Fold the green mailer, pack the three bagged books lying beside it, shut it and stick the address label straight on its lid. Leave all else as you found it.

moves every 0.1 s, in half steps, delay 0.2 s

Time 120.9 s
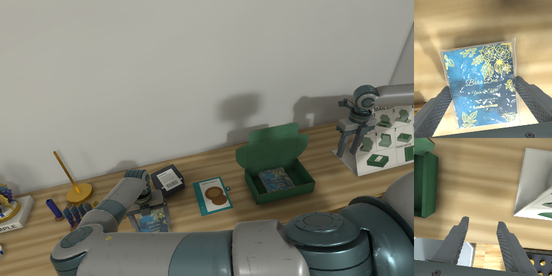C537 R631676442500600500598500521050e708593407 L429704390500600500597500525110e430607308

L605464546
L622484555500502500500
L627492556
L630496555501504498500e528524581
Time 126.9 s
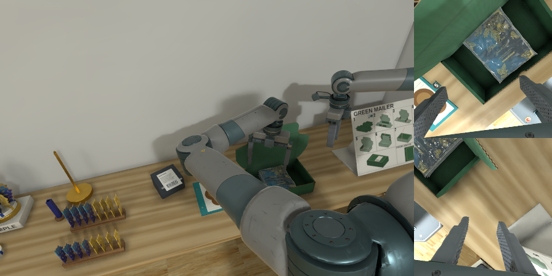C537 R617665451508600496556499583050e687586417 L544674431493600497590505456128e481610381

R470474516497458495500 L445446482494548505500
R470476518497458495500 L448448487494548505500
R467478520497456497500 L449452495494548505500
R467478521497456497500 L455458512495548503500
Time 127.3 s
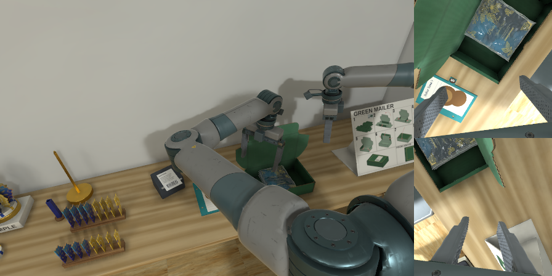C537 R611661455512599496531500595050e680584420 L534664428489599496572505430128e475603378

R465478521497456497500e446486513 L459464527495548503500e495466503
R460482524499456498500e442486512 L461470547494548500500e507466511
R454484528499456498500 L466476565494548500500
R449492533500456500500 L469484583494548498500
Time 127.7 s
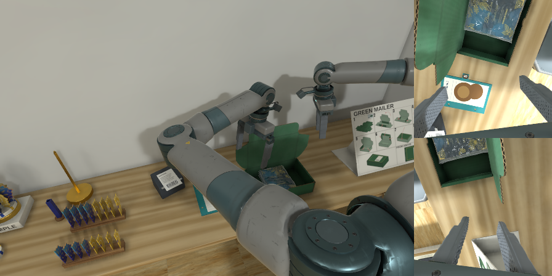C537 R605658459514599497505502600050e672582422 L527659433487599496549503413128e472597378

R446502536500458500500 L473494590494546498500
R458528529500468500500 L475518578496540499500
R476552518500478500500 L479544556498530499500
R493572508 L481570530
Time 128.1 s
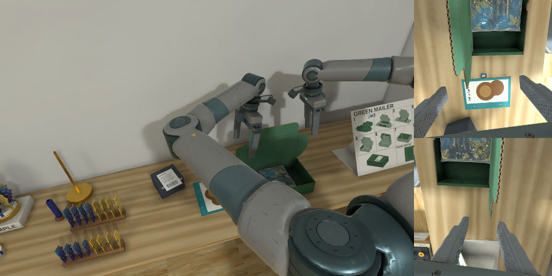C537 R597658465514599500484503599050e661582423 L523658446487599495528498404128e478594382

R506572502 L486578511
R507554498 L492560498
hold
L499508496500500500500
